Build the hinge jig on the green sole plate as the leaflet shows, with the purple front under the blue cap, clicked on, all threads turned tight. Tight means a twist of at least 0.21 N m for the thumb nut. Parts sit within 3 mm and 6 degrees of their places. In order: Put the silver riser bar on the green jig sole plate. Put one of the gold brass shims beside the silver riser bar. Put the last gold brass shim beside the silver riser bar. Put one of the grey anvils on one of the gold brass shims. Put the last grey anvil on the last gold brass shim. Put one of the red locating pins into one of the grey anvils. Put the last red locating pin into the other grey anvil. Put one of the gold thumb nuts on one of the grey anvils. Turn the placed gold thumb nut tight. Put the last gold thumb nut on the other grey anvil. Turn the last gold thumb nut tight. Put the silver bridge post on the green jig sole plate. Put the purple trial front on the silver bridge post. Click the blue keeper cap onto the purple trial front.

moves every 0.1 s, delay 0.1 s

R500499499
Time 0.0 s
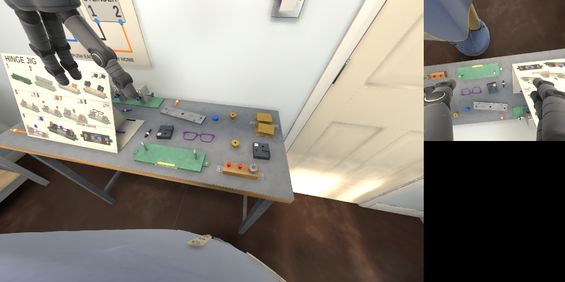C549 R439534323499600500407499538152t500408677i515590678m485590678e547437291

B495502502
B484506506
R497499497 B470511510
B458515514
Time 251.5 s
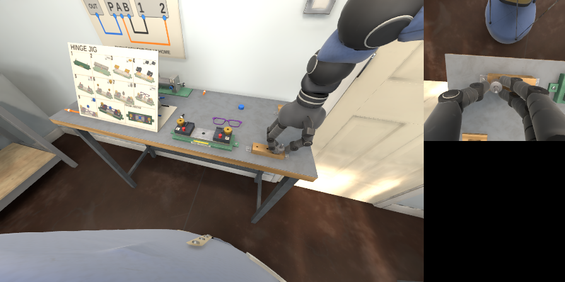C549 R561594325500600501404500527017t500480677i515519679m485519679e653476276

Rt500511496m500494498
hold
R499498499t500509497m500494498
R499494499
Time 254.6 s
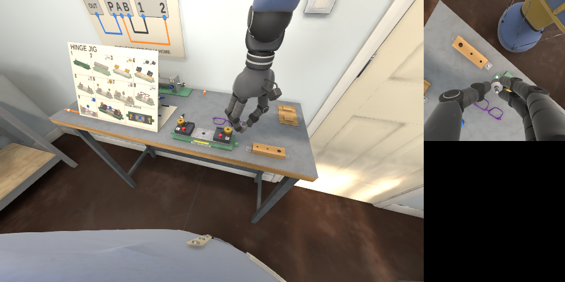C549 R525577337499600500409499459014t500482677i515519678m485519678e621460293

R448499517500472502500e458497523
R450502516500474502500e459499522
R455506515500476501500e460502521
R466516511500482501500e470507520
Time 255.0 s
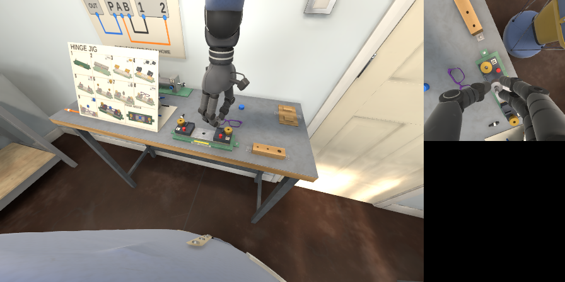C549 R503578345499600498433498426014t500482677i515519678m485519678e601458304

R479523506501489501500
R491523503501495501500
R498519500
R500510499
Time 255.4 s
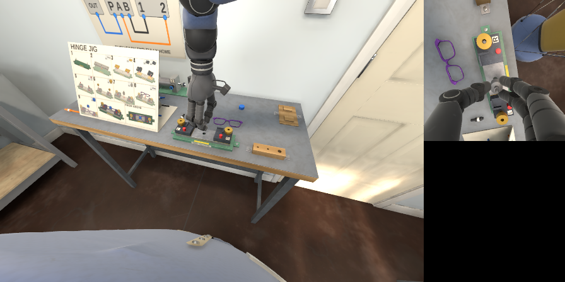C549 R493586348499600498448497414014t500482677i515519678m485519678e591462312

R499502499
hold
hold
hold
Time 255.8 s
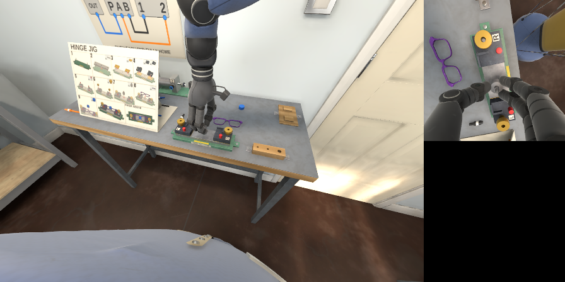C549 R493589348498600498448497414014t500482677i515519678m485519678e591464313

hold
R499500500
hold
R499500500
hold
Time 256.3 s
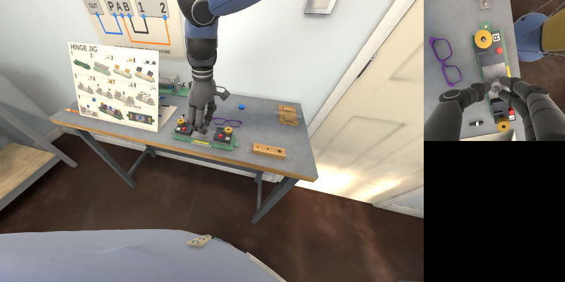C549 R493590349498600498448497415014t500482677i515519678m485519678e592464313

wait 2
R499500499500499501500
R498501499500499502500
R499502499
R499502499500499501500
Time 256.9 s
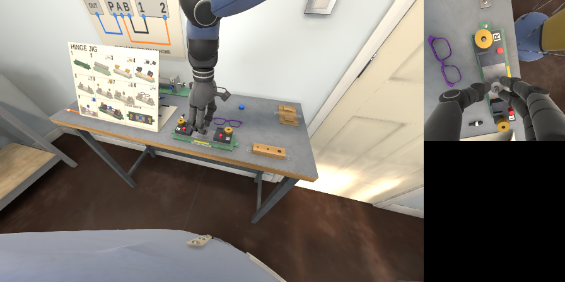C549 R493590349496600498449497414014t500482677i515519678m485519678e593465314

R498504499
R498505499
R499506499
R499506500
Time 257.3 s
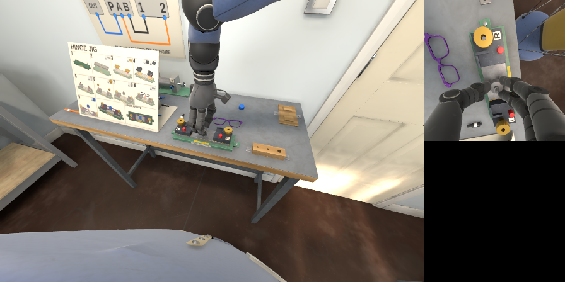C549 R493592348495600498450496414014t500482677i515519678m485519678e594466315

hold
hold
R499500499t500511496m500490496
hold
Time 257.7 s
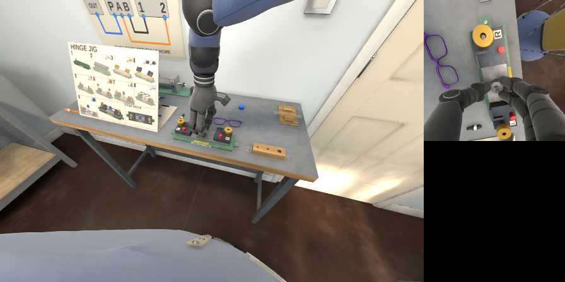C549 R493594349495600498450496414014t500482676i515519678m485519678e594467315

Rt500508497i500492497m500493497
Rt500503499i500497499m500498499
Rt500499500i500501500m500501500
Rt500498500i500502500m500502500
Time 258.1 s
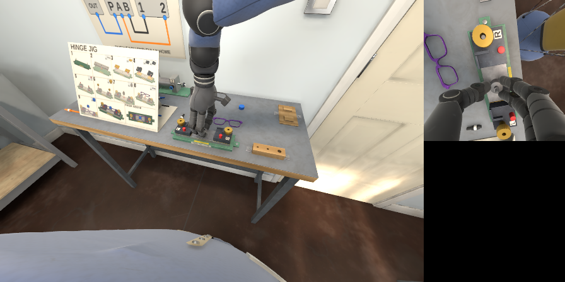C549 R493594349495600498450496414014t500482677i515519678m485519678e594468315

Rt500497500i500503500m500503500
Rt500496500i500504500m500504500
Rt500492500i500507500m500507500
Rt500494500i500504500m500505500
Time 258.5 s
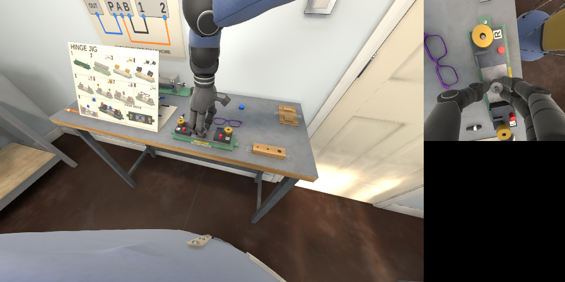C549 R493594348495600498450496414021t500479677i515522678m485522678e594468315

Rm500502500
Rm500499500
hold
hold
R499490499t500492500i500508500m500508500
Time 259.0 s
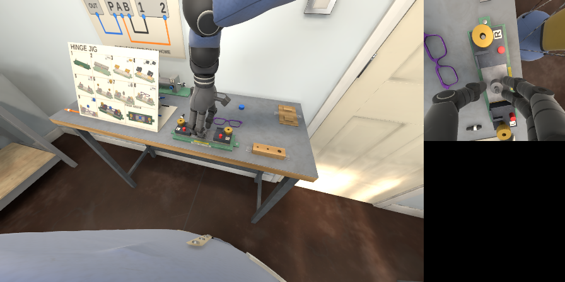C549 R493594348495600498450496414030t500473677i515526679m485526678e594468315

R499480500t500490500i500510500m500510500e501489490
R501472501
R505468503500499499500
R516472510500496499500
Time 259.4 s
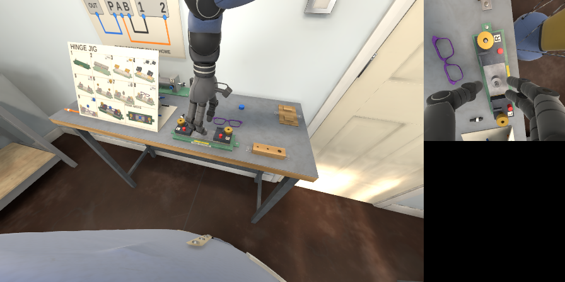C549 R494585349495600498450496413048t500464677i515535679m485535678e594463312

R527480517501493499500
R535489522501491498500e515492486
R538495524501490498500e513493487
R539498525501490498500e513496489
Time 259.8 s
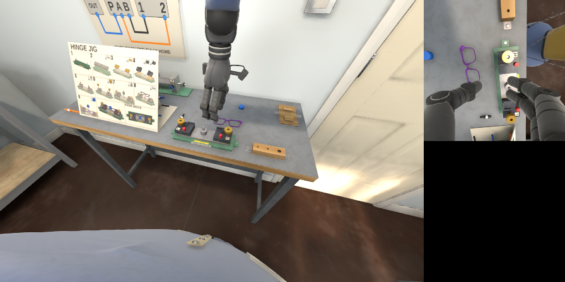C549 R507578357497600499460498408050t500463677i515536679m485536678e600458305

R539501523501490498500e513499492
R534508521501491498500e510502497
R527515517501493498500
R516521510501496498500
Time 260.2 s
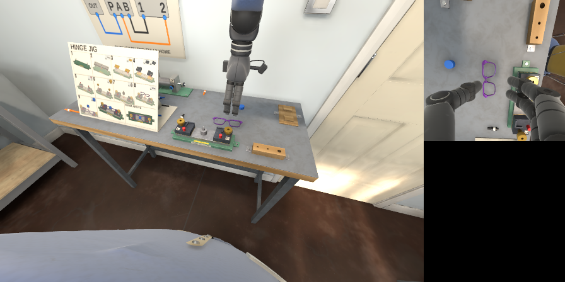C549 R523580367499600499473499404050t500463677i515536679m485536678e605458301

R507523504
R502521501
R500516500
R499508499
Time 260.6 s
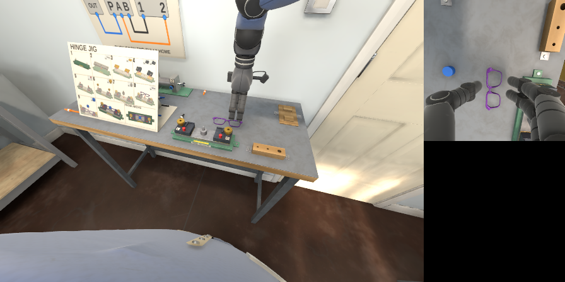C549 R527590369500600500476500403050t500463677i515536679m485536678e607462304

R498502499
hold
hold
R499505500500499500500
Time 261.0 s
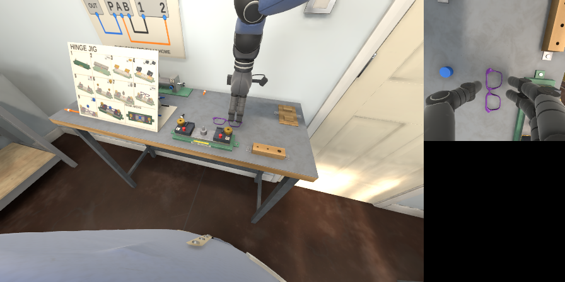C549 R527591369500600500475500403050t500463677i515536679m485536678e607463306

R498511500500498501500
R498514499
R499513499e501507506
R499510499
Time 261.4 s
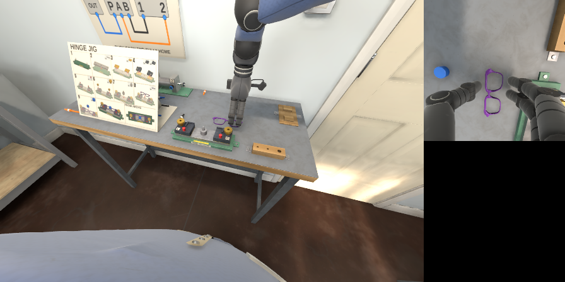C549 R526596368499600500477500403050t500463677i515536679m485536678e608466307

R498507500
R498505500
R499505500
hold
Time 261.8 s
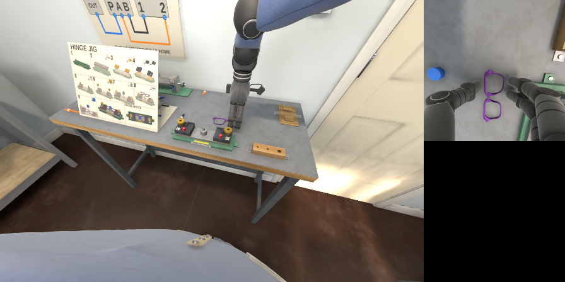C549 R526600369499600500477500403050t500463677i515536679m485536678e608468309

R499500499
hold
hold
R499500500
hold
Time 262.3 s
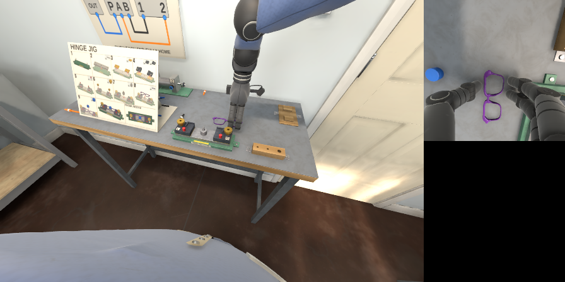C549 R526601369499600500477500403050t500463677i515536679m485536678e608468310

hold
hold
Rt500505500i500494500m500495500
hold
Rt500506500i500494500
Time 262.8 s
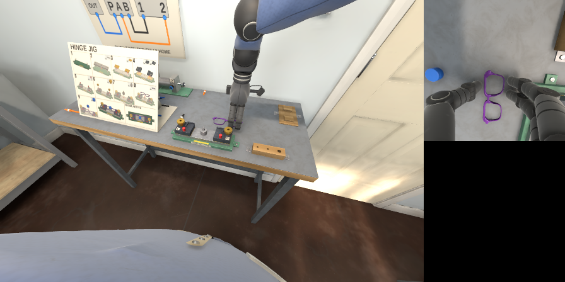C549 R526601369499600500477500403046t500465677i515534679m485534678e608468310

Rt500505500i500494500m500495500
Rt500505500i500494500m500495500
Rt500505500i500494500
Rt500505500i500494500m500495500
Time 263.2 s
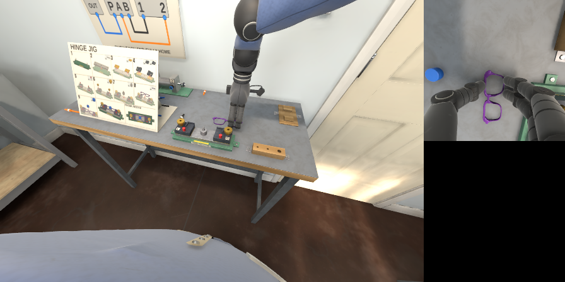C549 R526601369499600500477500403033t500471677i515526679m485528678e608468310

Rt500505500i500494500m500495500
Rt500505500i500494499
Rt500505500i500494499m500495500
Rt500505500i500498499m500495500
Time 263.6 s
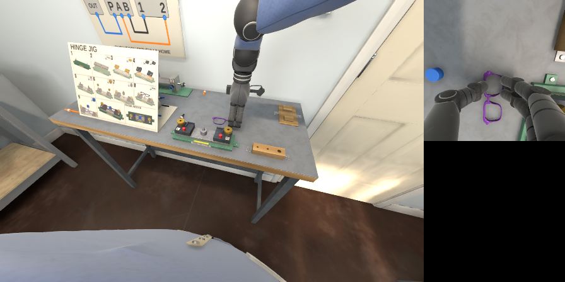C549 R526601369499600500477500403022t500477677i515521679m485523678e608468310

Rt500505500
Rt500502499i500497499m500499499
Rt500505498i500495499m500497499
Rm500497498
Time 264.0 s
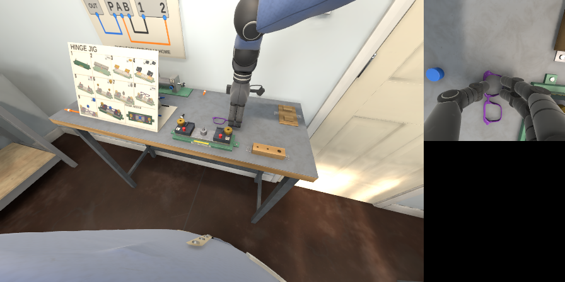C549 R526601369499600500477500403020t500479677i515521678m485522678e608468310

hold
R499498499
R499494499
R498488499
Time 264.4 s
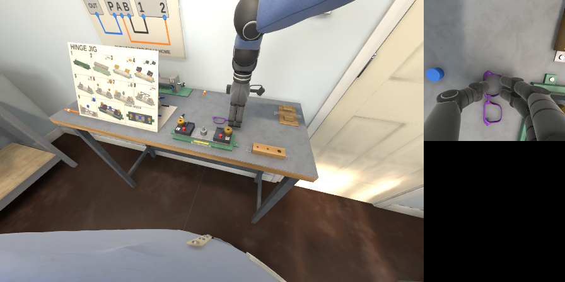C549 R526600369499600500477500403020t500479677i515521679m485522678e608468309

R498483499
R499482499
R499483500
R499488500
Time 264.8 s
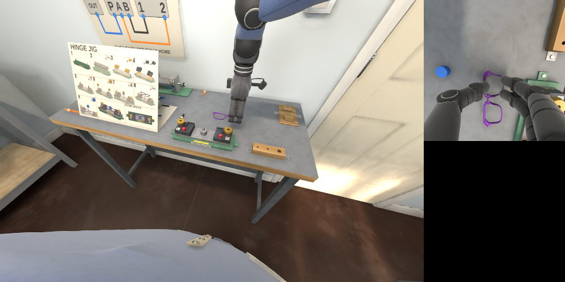C549 R526594369499600500477500403020t500479677i515521679m485522678e608465307

hold
R498498499
hold
hold
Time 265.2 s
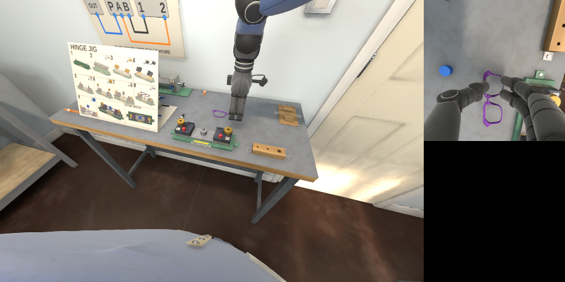C549 R526592369499600500477500403020t500479677i515521679m485522678e608464306

R499499500
R499497500
R499490499e498494495
R497481498
R491473492500500499500
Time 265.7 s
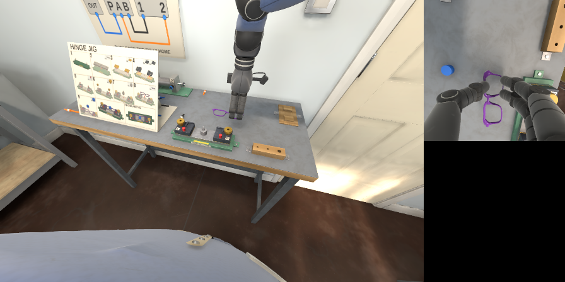C549 R526589368499600500477500403020t500479677i515521679m485522678e608463304

R484472485500501498500
R475481477500502497500
R467492470499503496500e477490502
R464497467499503496500e472491504
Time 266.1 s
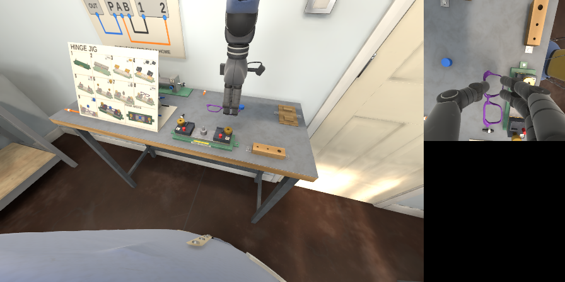C549 R518580361502600500475501403020t500479677i515521679m485522678e603456301

R464499466498503496500e472493505
R468500469498503497500e475496506
R473502474499503497500
R482507483
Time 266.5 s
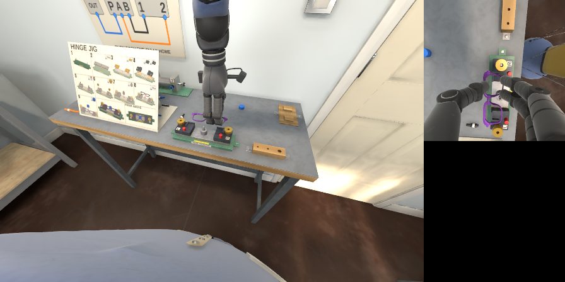C549 R504580347508600499471501404020t500479677i515521679m485522678e591453302

R490511492
R496508497
hold
hold
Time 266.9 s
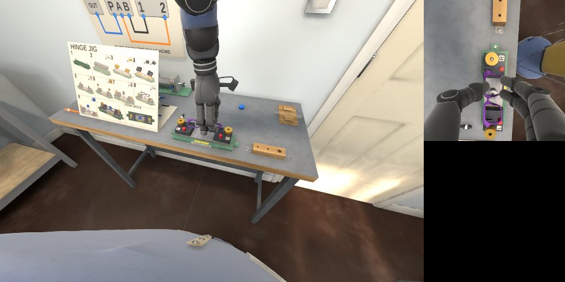C549 R501583344509600498470501405020t500479677i515521679m485522678e587454305

R499499499
hold
R499500500499500499500
R498500500499500498500
R498500499499500498500
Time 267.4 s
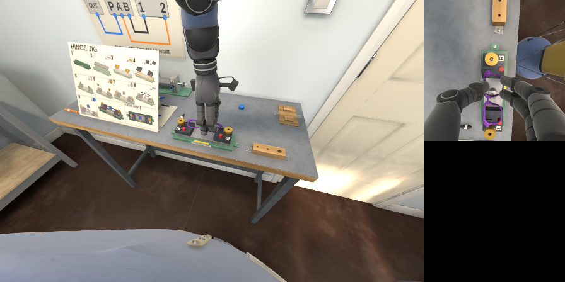C549 R501583344509600498470500405020t500479677i515521679m485522678e587454306

R498500499499500498500
R498501499
R498502499500500499500
R499503499
